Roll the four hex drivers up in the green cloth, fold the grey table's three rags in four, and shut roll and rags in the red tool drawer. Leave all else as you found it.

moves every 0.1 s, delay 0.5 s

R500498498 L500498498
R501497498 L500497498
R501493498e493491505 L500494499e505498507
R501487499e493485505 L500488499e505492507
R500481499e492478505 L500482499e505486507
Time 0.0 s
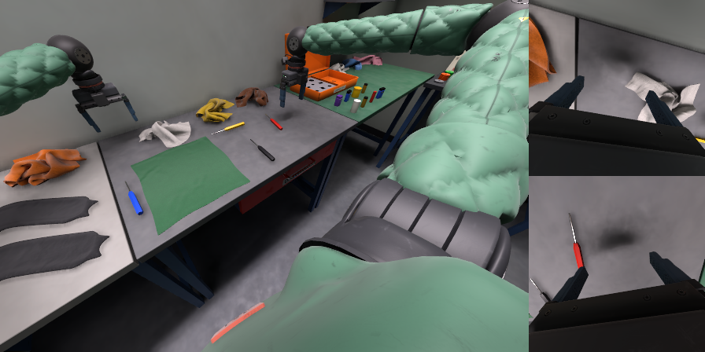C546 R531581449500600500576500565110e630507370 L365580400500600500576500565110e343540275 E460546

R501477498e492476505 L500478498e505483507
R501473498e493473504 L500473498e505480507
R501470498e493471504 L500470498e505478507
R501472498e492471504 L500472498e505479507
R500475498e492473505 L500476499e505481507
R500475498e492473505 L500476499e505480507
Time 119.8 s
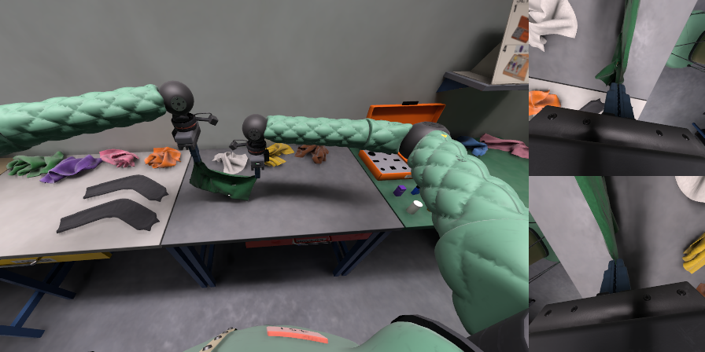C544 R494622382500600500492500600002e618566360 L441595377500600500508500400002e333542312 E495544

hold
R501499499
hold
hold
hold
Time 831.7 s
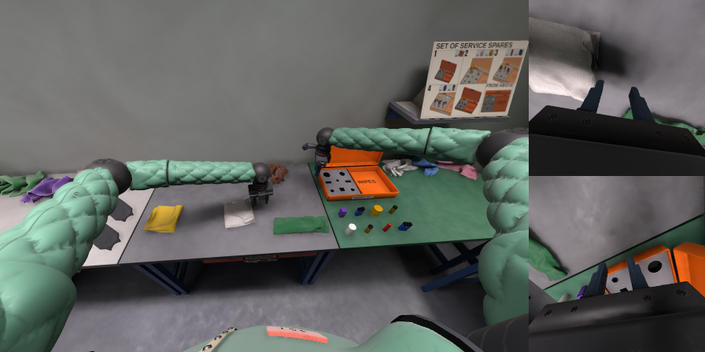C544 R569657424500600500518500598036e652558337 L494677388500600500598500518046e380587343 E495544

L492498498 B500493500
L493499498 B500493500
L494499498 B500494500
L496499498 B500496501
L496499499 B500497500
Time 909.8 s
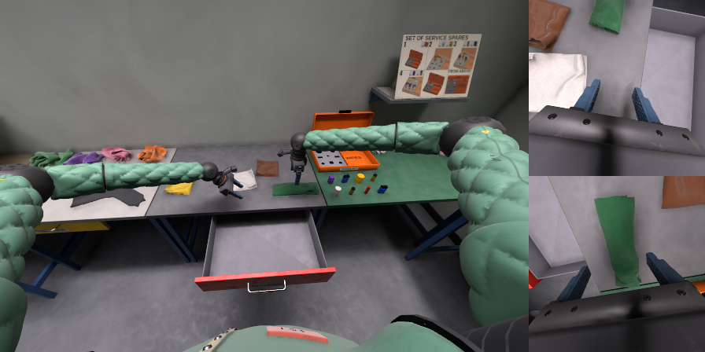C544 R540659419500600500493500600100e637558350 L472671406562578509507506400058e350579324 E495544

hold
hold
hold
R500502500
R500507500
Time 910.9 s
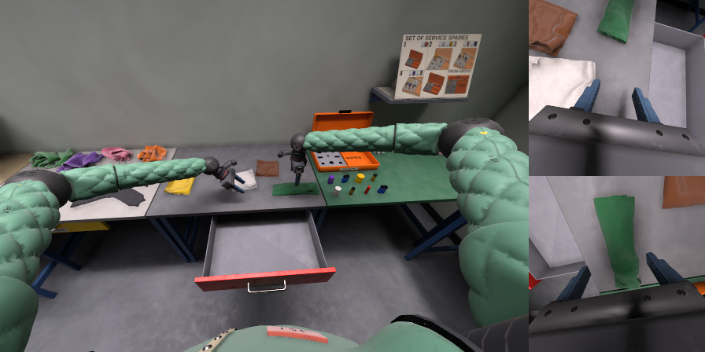C544 R540663419500600499493501600100e636559350 L473671410567574504507500400058e352582325 E495544

R500526499e488519504
R500523499e485517506
R500519499
R500514499
R500510499
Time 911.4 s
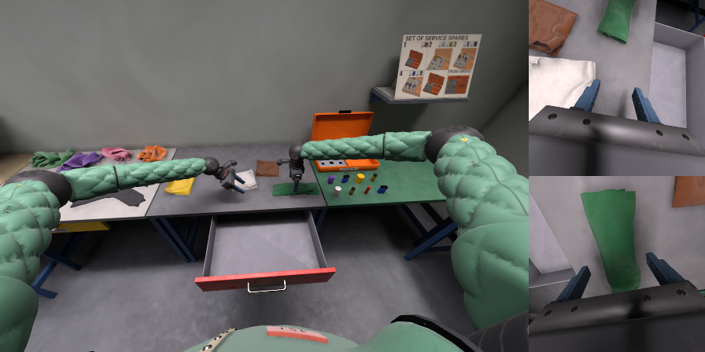C544 R540678421500600499493501600100e632566352 L473671410567574504507500400058e352582325 E495544

R500505499
hold
hold
hold
hold
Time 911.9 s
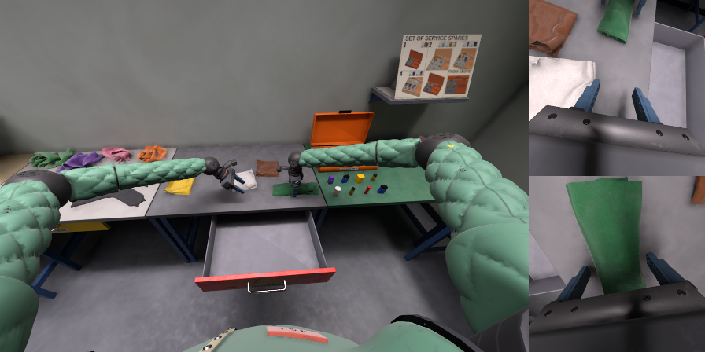C544 R540688421500600499493501600100e629572353 L473671410567574504507500400058e352582325 E495544

R500499499500500500490
hold
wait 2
R500498499500500500490
hold
hold
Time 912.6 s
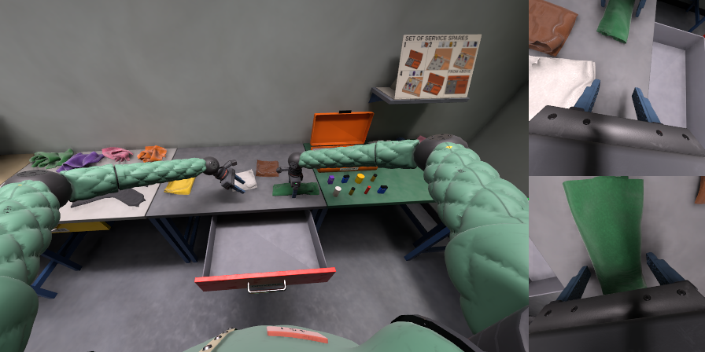C544 R540689421500600499493501600090e629572353 L473671410567574504507500400058e352582325 E495544

hold
hold
R500498498501500500460
R500498498501500500460
R500498499500500500490
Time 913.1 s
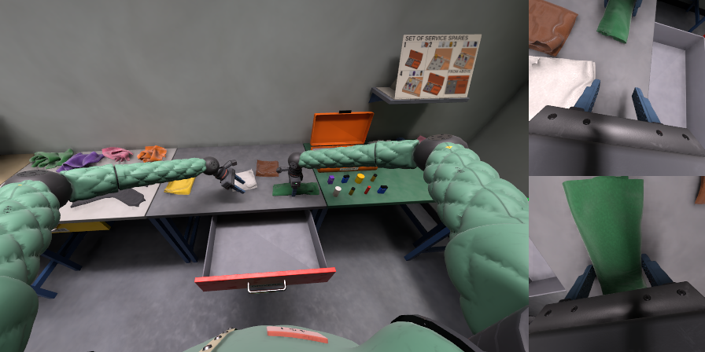C544 R540689421500600499493501600080e629572353 L473671410567574504507500400058e352582325 E495544

R500498499500500500490
R500499499500500500490
R500499499500500500490
R499499499500500500490
R500498499500500500490
R500498499500500500490
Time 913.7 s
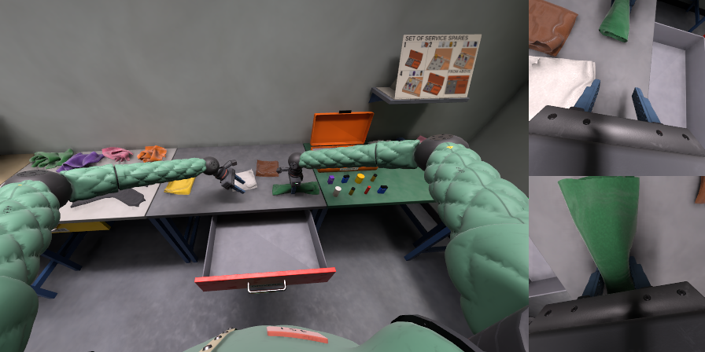C544 R540689421500600500493500600053e629572353 L473671410567574504507500400058e352582325 E495544

R500498499500500500490
R500499499500500500490
R500499499500500500490
hold
hold
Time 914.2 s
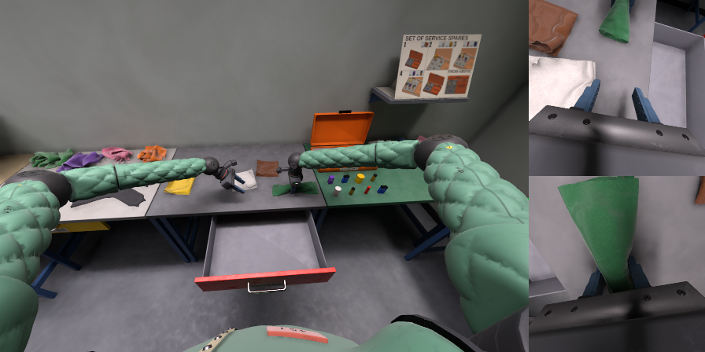C544 R540689421500600500493500600034e629572352 L473671410567574504507500400058e352582325 E495544

hold
hold
hold
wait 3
R500497499
R500496499
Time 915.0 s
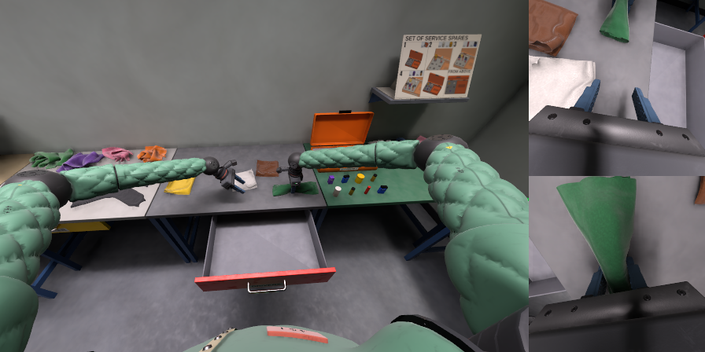C544 R540689421500600500493500600034e629572352 L473671410567574504507500400058e352582325 E495544

R500494499
R500492498
R500489499
R500488499
R500489499
R500490498500500500490
R500490499500500500490
R500489499500500500490
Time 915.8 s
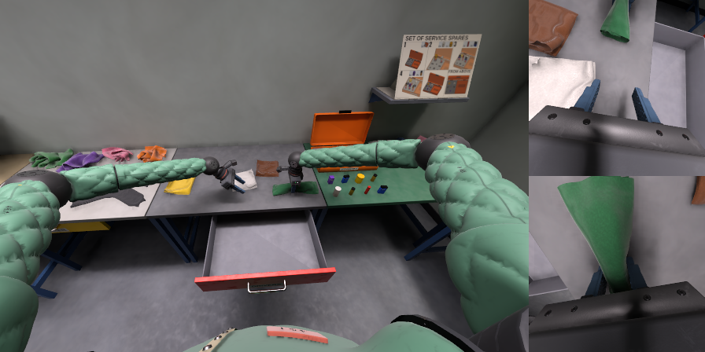C544 R540686421500600500493500600034e630571352 L473671410567574504507500400058e352582325 E495544

R500489499500500500490
R500490499500500500493e493497505
R500492499500500500494e493498505
hold
R500498499
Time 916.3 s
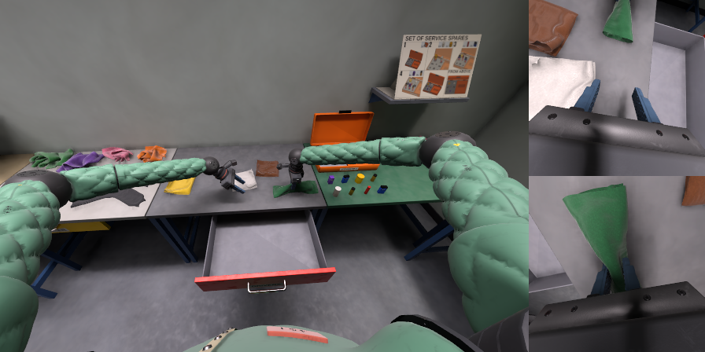C544 R540681421500600499493500600014e631569352 L473671410567574504507500400058e352582325 E495544

R500498499
hold
hold
hold
R500498499
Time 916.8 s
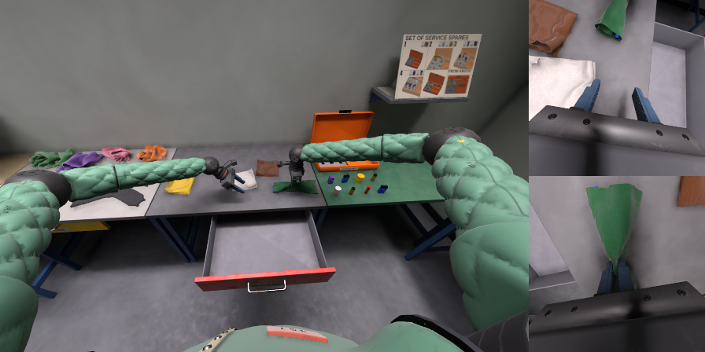C544 R540678421500600499493501600008e632566352 L473671410567574504507500400058e352582325 E495544

hold
hold
hold
hold
hold
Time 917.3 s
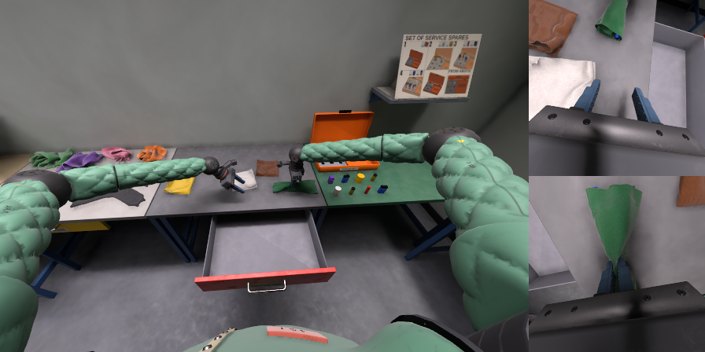C544 R540678421500600499493501600008e632566352 L473671410567574504507500400058e352582325 E495544

hold
hold
hold
hold
hold
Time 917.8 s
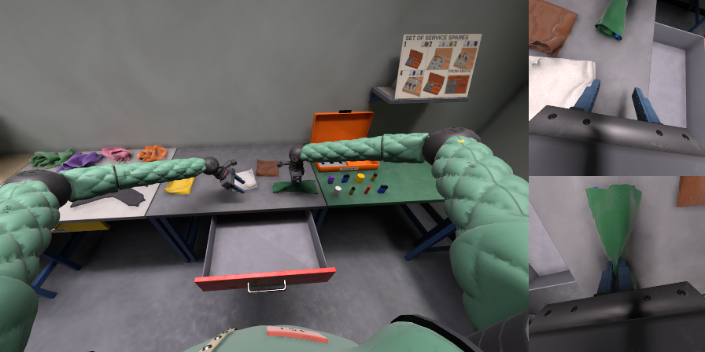C544 R540678421500600499493501600008e632566352 L473671410567574504507500400058e352582325 E495544

hold
hold
hold
hold
L503500499
L508502499500500500496
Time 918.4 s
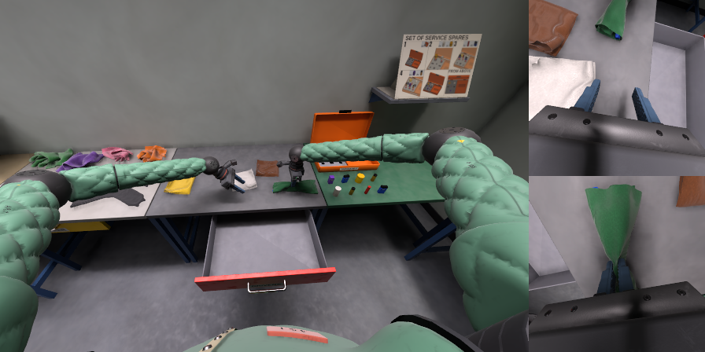C544 R540678421500600499493501600008e632566352 L473671410567574504507500400058e352582325 E495544

L516505499500500501500
L522507499500500502489
L528509499500500503500e526504519
L530510499500500503493e530506521
L530510499501500503500e530506520
L526510499500500503495e528508517
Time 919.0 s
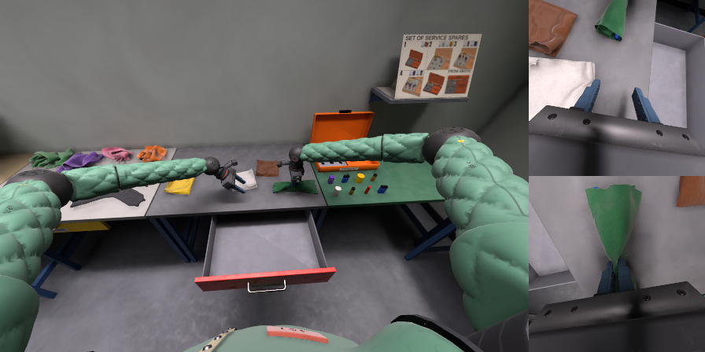C544 R540678421500600499493501600008e632566352 L475672410567574504507500400058e354583327 E495544

L525509499500500503500e528506517
L523509500500500503500e529506517
L520509500500500504500
L519509500500500506497
L517509500500500506500
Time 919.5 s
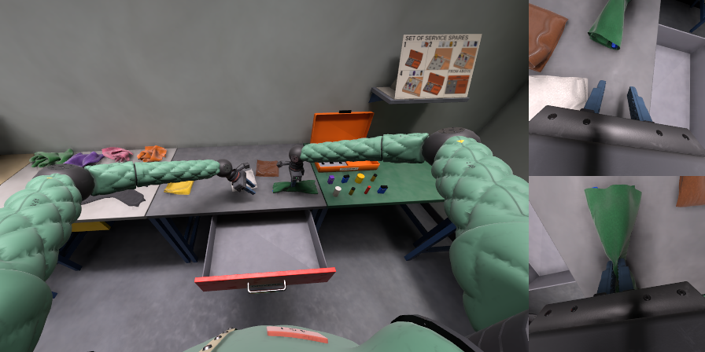C544 R540679421500600499493501600008e631567352 L489678410563577504507500400035e365583335 E495544

L516508500500500506500
L511506499500499506500
L509504499500500505500
L505502500500500503500
L503502499500500502500
